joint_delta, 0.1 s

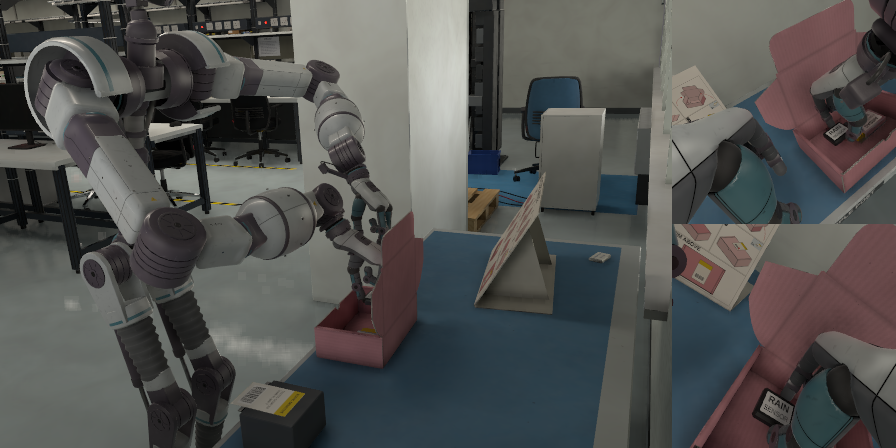R joints 66 24 -87 107 19 -84 84, 590 78 91, -1 -2 -100, 100 2 -1, 20, tips 22 30 153, 23 85 155, 9 56 79. L joints 80 74 -100 127 37 -38 66, 518 242 163, -5 -20 -98, -97 23 0, 24, tips 22 -27 153, 22 -88 155, 9 -54 93. Torso joints 548. Base. Camera 1150 -1190 714, -43 85 -30, 90 44 -6

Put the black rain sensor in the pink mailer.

R479493486447470553505485t501513497i501487497m500500500 L500501501501500501500499t500500500i500500500m500501501 B500500500
